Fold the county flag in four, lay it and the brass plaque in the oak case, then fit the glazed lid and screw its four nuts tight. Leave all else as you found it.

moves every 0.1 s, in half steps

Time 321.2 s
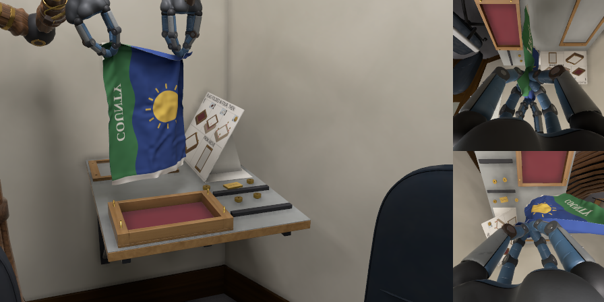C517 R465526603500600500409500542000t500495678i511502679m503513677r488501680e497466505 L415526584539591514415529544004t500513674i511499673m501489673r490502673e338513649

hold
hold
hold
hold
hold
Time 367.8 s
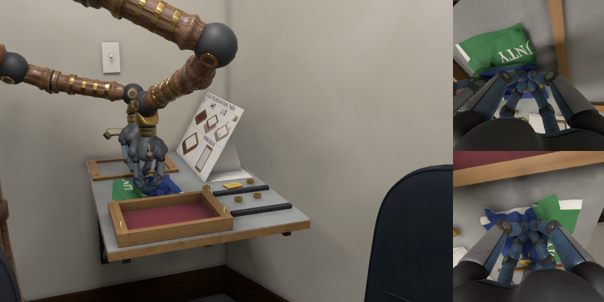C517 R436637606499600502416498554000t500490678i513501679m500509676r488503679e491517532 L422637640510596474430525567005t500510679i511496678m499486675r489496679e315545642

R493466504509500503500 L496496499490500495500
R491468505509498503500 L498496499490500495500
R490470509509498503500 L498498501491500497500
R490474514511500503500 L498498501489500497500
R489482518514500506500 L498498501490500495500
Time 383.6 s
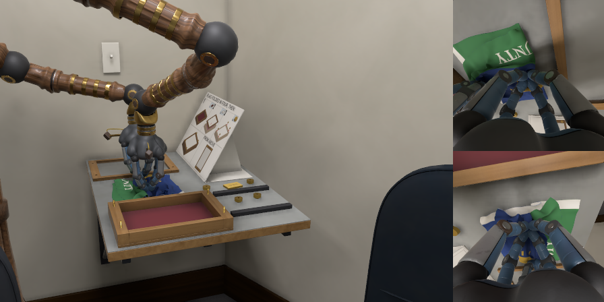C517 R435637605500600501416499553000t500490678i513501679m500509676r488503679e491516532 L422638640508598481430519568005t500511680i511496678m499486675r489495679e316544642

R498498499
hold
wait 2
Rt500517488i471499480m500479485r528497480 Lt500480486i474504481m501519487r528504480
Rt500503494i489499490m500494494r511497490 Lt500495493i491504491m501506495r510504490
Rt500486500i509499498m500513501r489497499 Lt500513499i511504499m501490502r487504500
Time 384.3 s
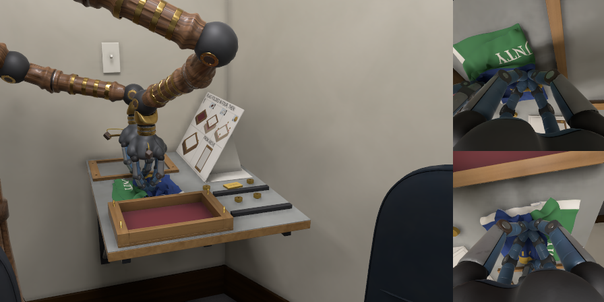C517 R435637605500600501416499554000t500489678i513501679m500509676r488503679e491516533 L422638640508598481430519568005t500511679i511496678m499487675r489496679e316544642

Rt500484501i517499500m500521504r482498501 Lt500516501i518503501m501483505r480504502
Rt500481503i521500503m500524506r481498502 Lt500519501i520503502m500481506r478503502
Rt500490501i513500502m500513503r488500502 Lt500510501i513501503m500489504r487501502
Rt500496501i505500501 Lt500503500i505500501m500496501r496500500
Rt500501500r500500501
Rt500501500m500499500r501500500 Lt500499500i499500500m500501500r501500500
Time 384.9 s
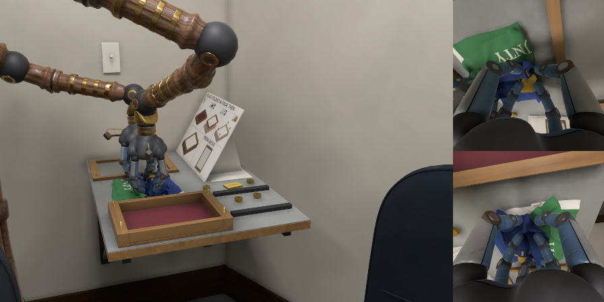C517 R435637605500600501416499554041t500470679i530500679m500530679r470500679e491516533 L422638640508598481430519568041t500530679i531500679m500470679r470500679e316544642

R498496499
L498496499
hold
L498496499
R498496499
L498496499
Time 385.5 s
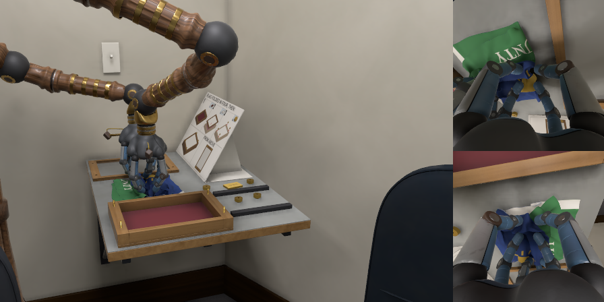C517 R435637605500600501416499554040t500470679i530500679m500530679r470500679e492516533 L422638640508598481430519568040t500530679i530500679m500470679r470500679e316544642

hold
R499496498 L498496499
hold
hold
hold
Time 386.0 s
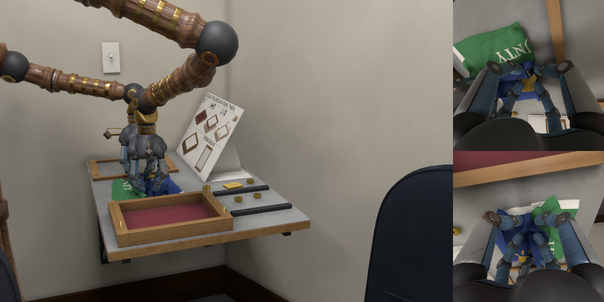C517 R435636605500600501416499554040t500470679i530500679m500530679r470500679e492516533 L422637640508598481430519568040t500530679i530500679m500470679r470500679e316544642

R499476496 L494476500
R501456496 L492452500
R506448498 L491444499
R509450503 L488448495
R519454515 L478450490502496501500e483488520
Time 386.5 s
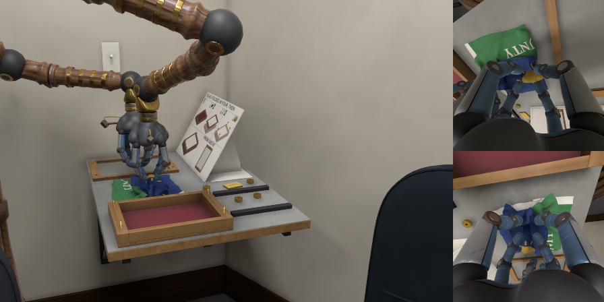C517 R438625605500600501416499554040t500470679i530500679m500530679r470500679e494509531 L420625639508598481429519568040t500530679i530500679m500470679r470500679e312543645

R530460529500498500500 L466452483504490505500
R543470544498496499500 L449460470506484506500
R549478556498496501500 L435466457509480508500
R546484563500496500500 L429470451511480507500
R539490566501494498500 L428472449511478509500
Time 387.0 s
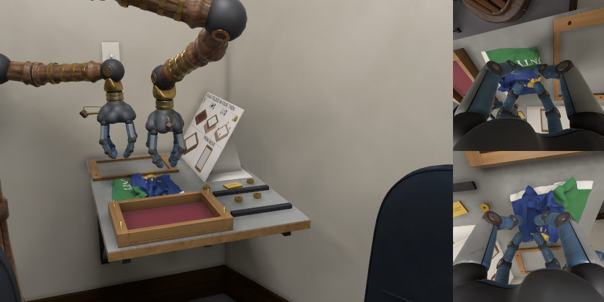C517 R450618620500600500414500551040t500470679i530500679m500530679r470500679e497501538 L405615630506599491418510556040t500530679i530500679m500470679r470500679e298546648

R519498563 L428474449511478509500
R500502563500500500500 L429474453511478509500
R485508559 L437478459509482508500e477512494
R475512556 L451482469506486506500
R473512550 L471490482504492505500
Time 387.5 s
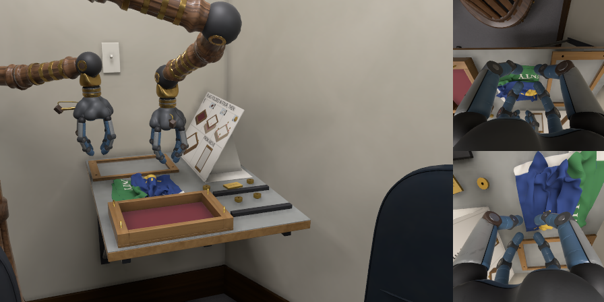C517 R449620635500600499413500550040t500470679i530500679m500530679r470500679e494504553 L390609621502600500410502543040t500530679i530500679m500470679r470500679e288551645

R478510544
R487506525
hold
hold
hold
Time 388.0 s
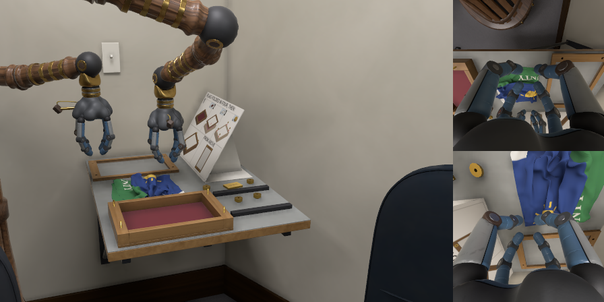C517 R446622641500600500413500550040t500470679i530500679m500530679r470500679e492507559 L389609620500600501409500542040t500530679i530500679m500470679r470500679e288551645

hold
hold
R492518507500510500500
R486538515500522500500
R481548518502528499500
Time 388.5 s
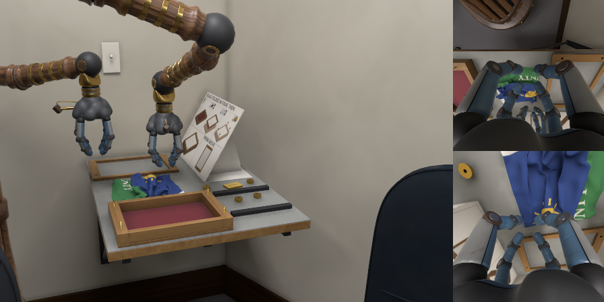C517 R445628643500600500419500559040t500470679i530500679m500530679r470500679e490511560 L389609620500600500409500542040t500530679i530500679m500470679r470500679e288551645

R481548518501530498500e475546520
R482548518501530498500e473544523
R482544516502526499500
R486534510502518499500
R491524505502510499500
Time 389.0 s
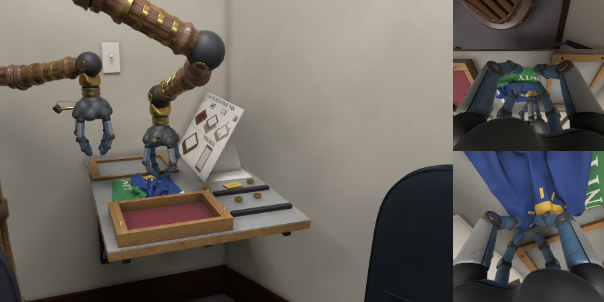C517 R441640648500600500435500576040t500470679i530500679m500530679r470500679e484522564 L389609620500600500409500542040t500530679i530500679m500470679r470500679e288551645

R496518501
R498516499
hold
R498502499
hold
hold
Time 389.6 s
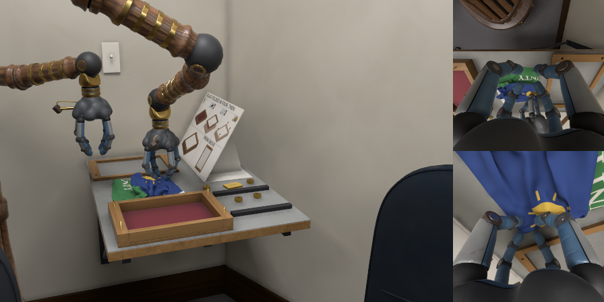C517 R441642648501600500435500576039t500471678i530500679m500530679r471500679e483525565 L389609620500600500409500542040t500530679i530500679m500470679r470500679e288551645

Rt500504500i496500500m500495500r505500500
R498504499
Rt500504500i496500500m500495500r505500500
Rt500504501i496500501m500495500r505500500
Ri496500501m500495500r505500500
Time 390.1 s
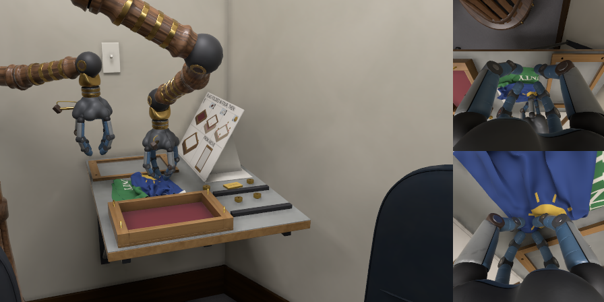C517 R441642648501600500435500576027t500477678i524500679m500524679r477500679e483525565 L389609620500600500409500542040t500530679i530500679m500470679r470500679e288551645

Rt500503501i496500501m500495500r505500500
R499504498t500504500i495500500m500494500r505500500
Rt500504500i495500500m500494500r505500500
Rt500504500i495500500m500494499r505500500
Rt500504500i495500500m500494499r505500500
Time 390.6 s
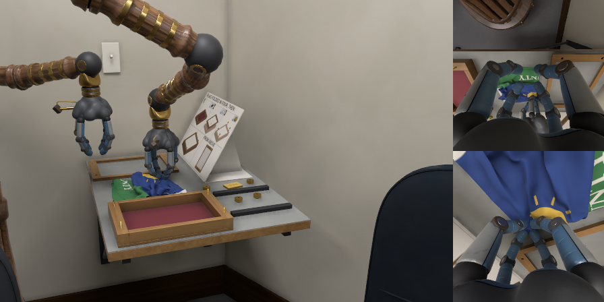C517 R441642648500600500435500576013t500483678i517500679m500516679r483500679e483525565 L389609620500600500409500542040t500530679i530500679m500470679r470500679e288551645

R498502499t500504501i495500500m500494500r506500500
Rt500504501i495500500m500494500r506500500
Rt500505500i494500500m500493499r507500499
Rt500501499i493500499m500492498r502500498
Ri498500499m500491500
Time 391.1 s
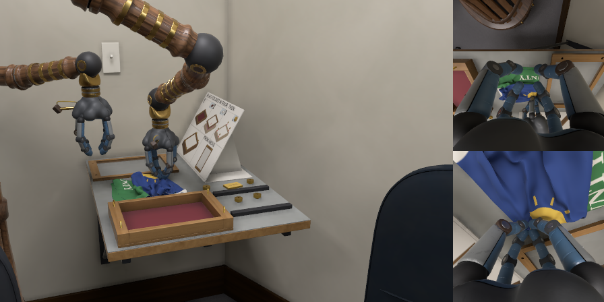C517 R441642648500600501435500576008t500486680i514499681m500513681r485500681e483524565 L389609620500600500409500542040t500530679i530500679m500470679r470500679e288551645

Rt500511494i485501491m500484491r517500491
Rt500520489i474501483m501473481r529500483
R501504496t500526485i465502475m501466472r536499476
Rt500524485m501467474
R499504498
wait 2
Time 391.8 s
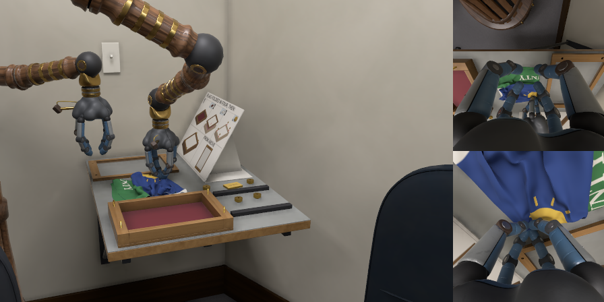C517 R441642648500600501435500576003t500489679i513500680m500511680r489503679e483525564 L389609620500600500409500542040t500530679i530500679m500470679r470500679e288551645

hold
hold
hold
hold
R497506497
hold
R499504496
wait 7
R498490499
R498476499
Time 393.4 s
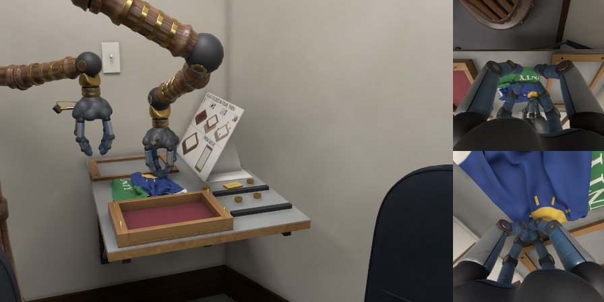C517 R441641648500600501435500576003t500489679i513500680m500511680r489502679e483524564 L389609620500600500409500542040t500530679i530500679m500470679r470500679e288551645

R498466499
R497462497
R499464498
R499464498
R498464499
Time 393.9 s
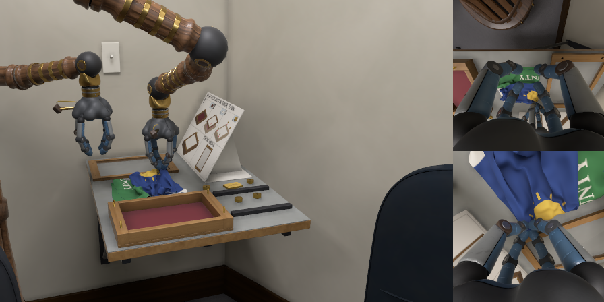C517 R441631648501600501435500576003t500489679i513500680m500511680r489502679e486520563 L389609620500600500409500542040t500530679i530500679m500470679r470500679e288551645

R498464499
R498464499e508478506
R498468499
R498480499
hold
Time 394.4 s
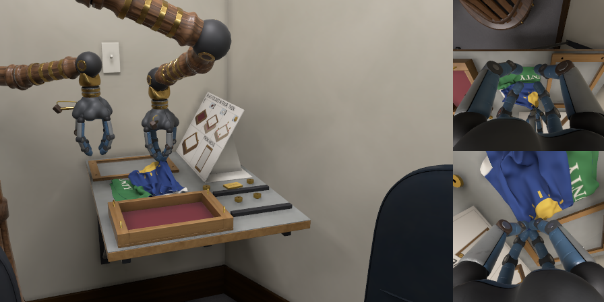C517 R441624648500600501435500576003t500489679i513500680m500511680r489502679e488515563 L389609620500600500409500542040t500530679i530500679m500470679r470500679e288551645

hold
hold
hold
R500470492500502500500 L505484490504500486500t500505500i505500500m500495500r495500500
R502440485 L513470479508500472500t500511500i511500500m500489500r489500500
R504422480500504500500 L513464475508500466500t500514500i514500500m500485500r486500500
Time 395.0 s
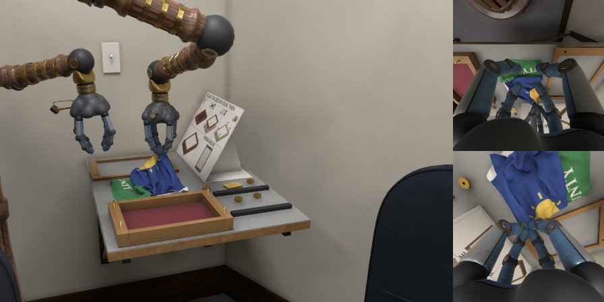C517 R441616646500600501436500577003t500489679i513500680m500511680r489502679e490512560 L392605617513599504410511542053t500537679i536500679m500464679r464500679e285553644

R504418478498504501500e520458483 L515466474508500466500i511500500
R504416480498504501500e521452485 L516466476510500465500
R506416479498504501500e518452484 L517466480510500465500
R504414480498504501500 L518466484508500466500
R504414478498504501500 L518466484508500466500
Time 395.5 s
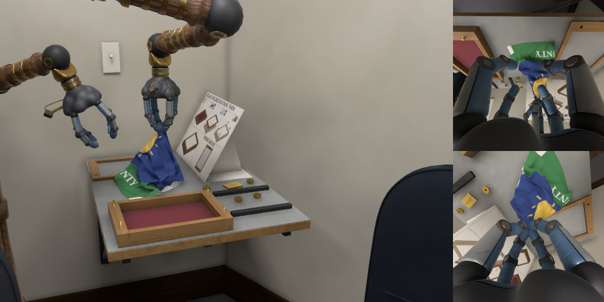C517 R443595641500600500439500579003t500489679i513500680m500511680r489502679e495500554 L397597613541591511416533544070t500545679i544500679m500455679r456500679e273557640

R504414478498504501500 L517470487509500468500
R504414480498504501500e514452483 L516472491510502470500
R507420481498506501500e512454484 L513476494509502474500
R505428484498508501500e509460487 L511478497508502479500
R506442486498518501500 L512480498508502479500
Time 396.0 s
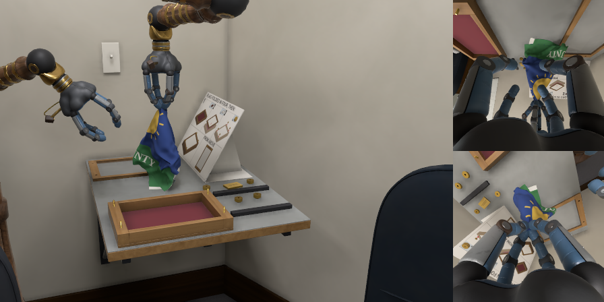C517 R445573636500600500443500582003t500489679i513500680m500511680r489502679e499487548 L403589611563576517427549548070t500545679i545500679m500455679r455500679e265559637

R505454490500530500500 L513482500508500479500
R503458491500534500500i467500476 L512482498508500479500
R505458490498536501500 L513480500508502479500
R505456490498536501500 L513480502508502479500
R506456492500534500500 L513482502508502479500
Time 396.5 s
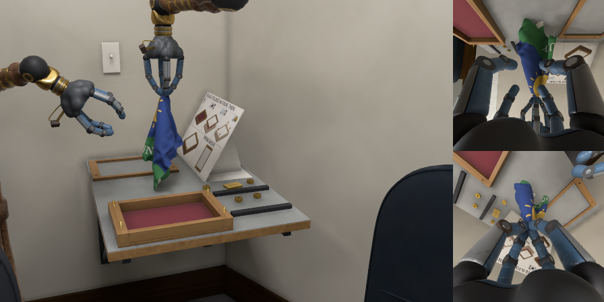C517 R447560633500600500474500597002t500489679i513500679m500510680r489502679e500484544 L408583612577559522439559553070t500545679i545500679m500455679r455500679e259561634

R505458490500534500500e501478496 L513480502508502479500
R506458492500536500500 L514480504508502479500
R506458492500536500500 L514482504508502479500
R505458490500534500500 L514480504508500477500
R505458490498534501500 L516480504508500479500
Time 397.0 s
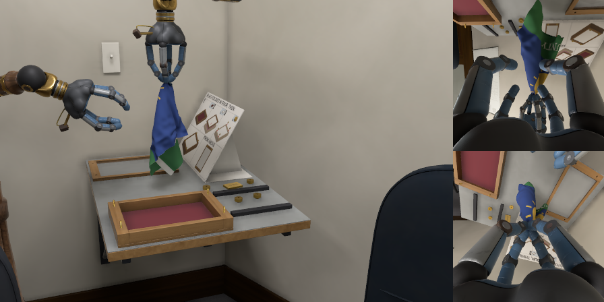C517 R449550631500600500504500600002t500489679i510498678m500510680r489502679e500478540 L413578613587543525451565558070t500545679i545500679m500455679r455500679e254563630

R505456490498536501500i470502478 L516480504508502479500
R506456492500536500500 L514482504508502479500
R505458490500534500500e502472493 L514482506508502479500e492508486
R505458490500534500500 L514480504508502479500e492518467
R506458492500536500500 L513482502506502479500e493524456
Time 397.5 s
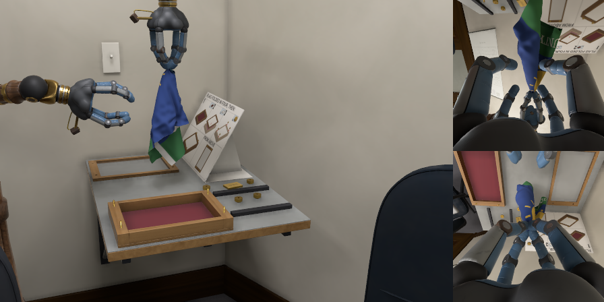C517 R452537629499600500540500592002t500489679i511498678m500510680r489502679e501472537 L418572615594522526467569564070t500545679i545500679m500455679r455500679e252567623

R505456490500536500500 L507488502504500486500e498516471
R505456490500534500500
R506458492500534500500
R506458492498536499500
R503458491498534501500
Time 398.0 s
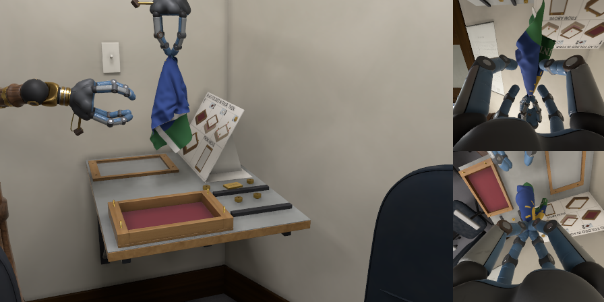C517 R454527627500600500566500575002t500489679i510498678m500510680r489502679e501465534 L419570615595518526469570565070t500545679i545500679m500455679r455500679e251569620

R504462493500530500500
R502476493500518500500
R499490496500506500500
R498498499
hold
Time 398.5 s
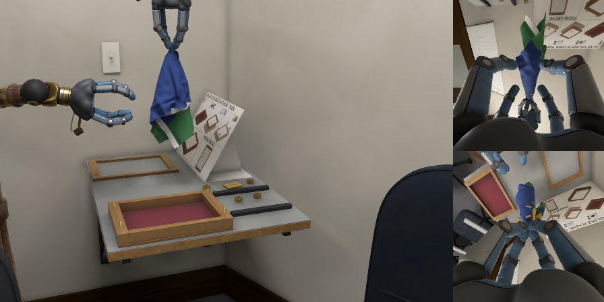C517 R455522626499600500576501565002t500489679i510498678m500510680r489502679e500462532 L419570615595518526469570565070t500545679i545500679m500455679r455500679e251569620

hold
hold
hold
hold
hold
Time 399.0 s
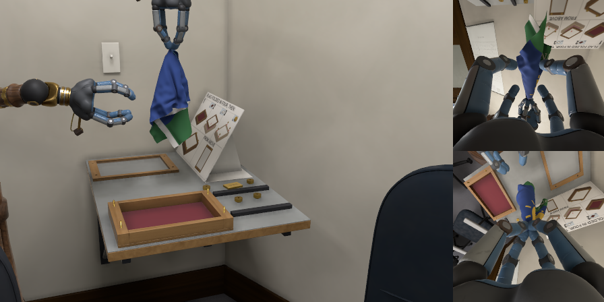C517 R455522626499600500576501565002t500489679i510498678m500510680r489502679e500462533 L419571615595518526469570565070t500545679i545500679m500455679r455500679e251569620

hold
hold
hold
hold
hold
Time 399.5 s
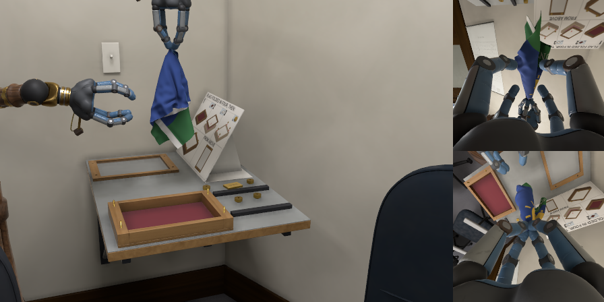C517 R455522626499600500576501565002t500489679i510498678m500510680r489502679e500462533 L419571615595518526469570565070t500545679i545500679m500455679r455500679e251569620

hold
hold
hold
hold
hold
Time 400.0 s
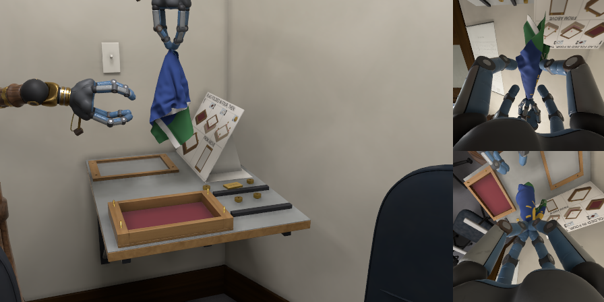C517 R455522626499600500576501565002t500489679i510498678m500510680r489502679e500462533 L419571615595518526469570565070t500545679i545500679m500455679r455500679e251569620

hold
hold
hold
hold
hold
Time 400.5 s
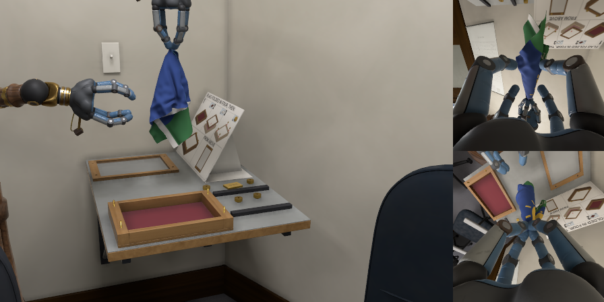C517 R455522626499600500576501565002t500489679i510498678m500510680r489502679e500462533 L419571615595518526469570565070t500545679i545500679m500455679r455500679e251569620

hold
hold
hold
hold
hold
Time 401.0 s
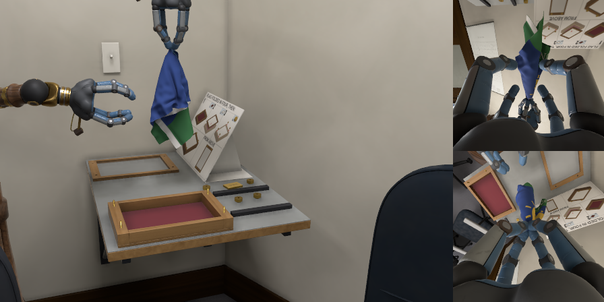C517 R455522626499600500576501565002t500489679i510498678m500510680r489502679e500462533 L419571615595518526469570565070t500545679i545500679m500455679r455500679e251569620

hold
hold
hold
hold
hold
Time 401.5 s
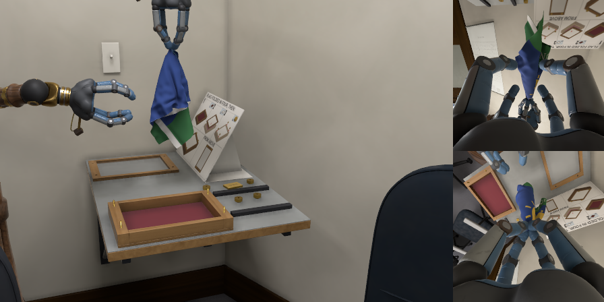C517 R455522626499600500576501565002t500489679i510498678m500510680r489502679e500462533 L419571615595518526469570565070t500545679i545500679m500455679r455500679e251569620

hold
hold
hold
hold
hold
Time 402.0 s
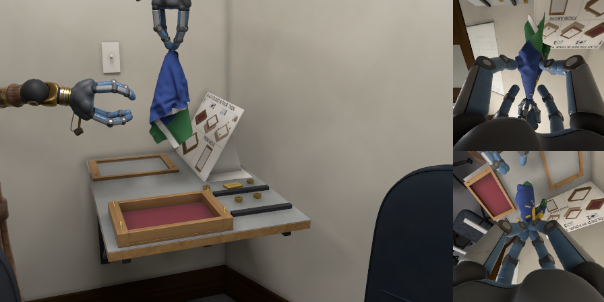C517 R455522626499600500576501565002t500489679i510498678m500510680r489502679e500462533 L419571615595518526469570565070t500545679i545500679m500455679r455500679e251569620

hold
hold
hold
hold
hold
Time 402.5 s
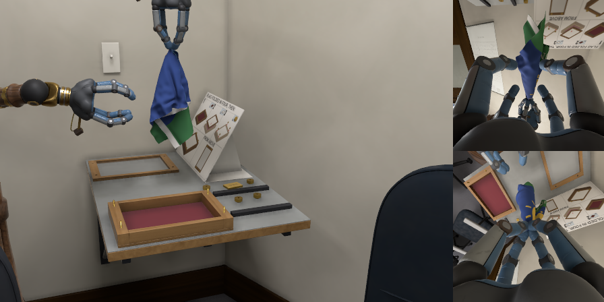C517 R455522626499600500576501565002t500489679i510498678m500510680r489502679e500462533 L419571615595518526469570565070t500545679i545500679m500455679r455500679e251569620

hold
hold
R499498502497516503500 L507492502499494502500t500501500i501500500m500499500r499500500
R500498508495530504500 L517484507496488507500t500507500i507500500m500494500r493500500
R503498510494534506500e498490520 L521482508495486510500t500512500i512500500m500488500r488500500
R503498510494534506500 L519484507495488510500t500516500i517500500m500484500r483500500
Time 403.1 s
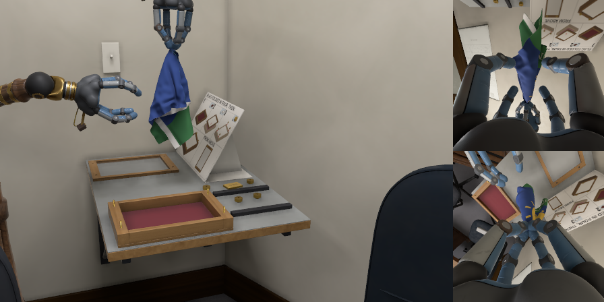C517 R456522628495600496588506548002t500489679i510498678m500510680r489502679e500461535 L423568617592524532461569560086t500553679i552500679m500448679r448500679e258571618

R503498510494534506500 L519482507497486509500t500514500i515500500m500485500r485500500
R502498508494534506500 L517482507496486507500
R502498508494534506500 L519482507496486507500
R500498508495532506500 L519482509497486509500
R503498510495532506500 L519482507497486509500
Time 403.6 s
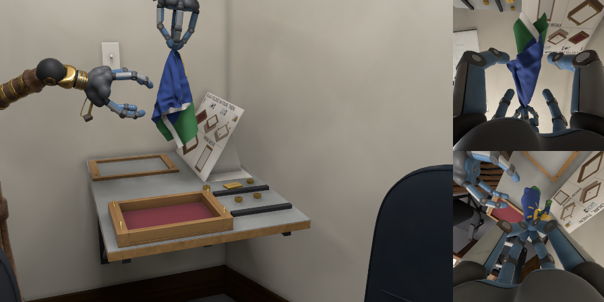C517 R457522630488599493597513520002t500489679i510498678m500511680r489502679e500461537 L429564620585532541449568553109t500565679i564500679m500436679r436500679e272576610

R502498508494534506500e500498506 L517484507494486508500
R502498508494532506500e499494509 L515486508494486508500
R502498508495530506500 L515486508496488507500
R500498508495532506500 L517484507498488507500
R502498508494534506500 L519482509498486507500
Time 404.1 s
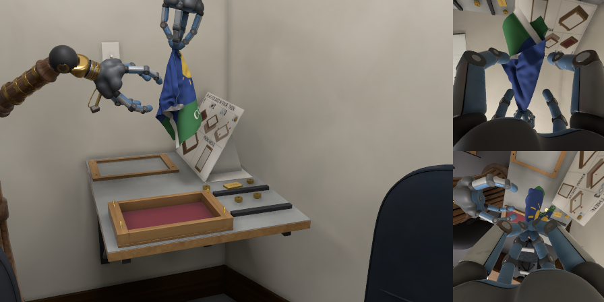C517 R458522633479598492597519486002t500489679i510498678m500510680r489502679e500460538 L434561623575542550436565542110t500565679i564500679m500435679r435500679e287576605

R503498510494534506500 L519484507496486507500
R503498510494534506500 L519482507496486507500
R502498508494534506500 L512486505497492505500
R502498506495534506500e499498498 L504492499
R500496506495534506500 L497496497
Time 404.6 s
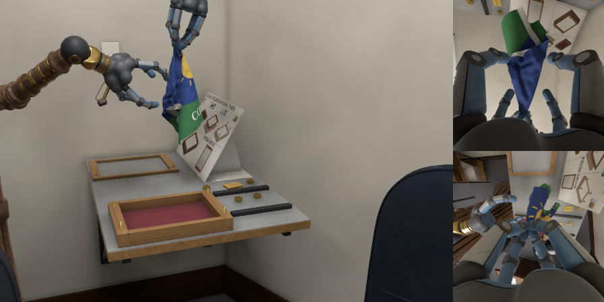C517 R460522636471596494586523454002t500489679i510498678m500510680r489502679e500460538 L438558624569547555430562535110t500565679i565500679m500435679r435500679e299571612

R500496506494534506500
R502498508494532506500
R503500510494532506500
R503498510494534506500
R502498508495534506500e500498494
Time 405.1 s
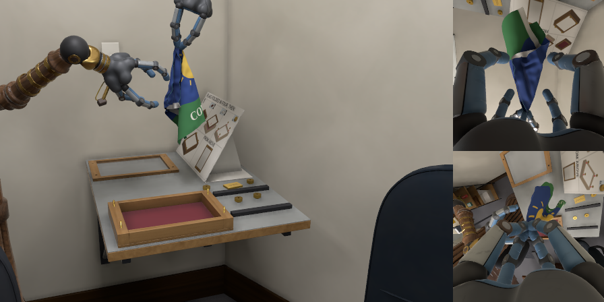C517 R461522639464593498565524428002t500489679i510498678m500510680r489502679e500460537 L438558625569547555430562535110t500565679i565500679m500435679r435500679e299571612

R502498506495534506500e500494492
R502496506494534506500
R502498508494534506500
R503498510495534506500
R502498508495534506500
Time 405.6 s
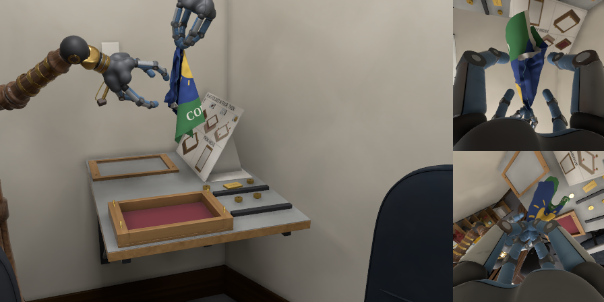C517 R462522641459591505541522411001t500489679i510498678m500510680r489502679e500459534 L438558624569547555430562535110t500565679i565500679m500435679r435500679e299571612

R502498506494534508500
R500498506494532506500e496470495
R498498507495528506500e487420500
R498496507495528506500e476384503
R500496506495532506500e466374510
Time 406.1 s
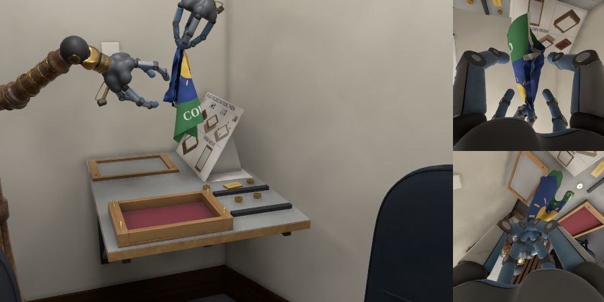C517 R463522644456589512509518402001t500489679i510498678m500510680r489502679e497444533 L438558624569547555430562535110t500565679i565500679m500435679r435500679e299572612

R504496505495528504500e469400514
R502496501499514502500
hold
L499500498
hold
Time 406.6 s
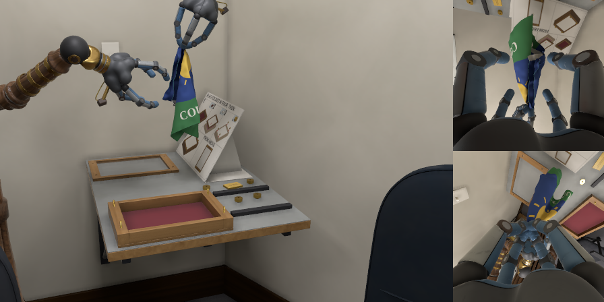C517 R464522645456588515499517401001t500489679i510498678m500510680r489502679e493431534 L438558624569547555430562535110t500565679i565500679m500435679r435500679e299571612

hold
hold
hold
hold
hold
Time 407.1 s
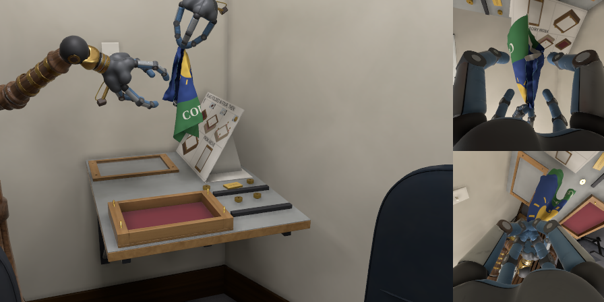C517 R463522645456588515499517401001t500489679i510498678m500510680r489502679e493431534 L438558625569547555430562535110t500565679i565500679m500435679r435500679e299571612

hold
hold
hold
hold
hold
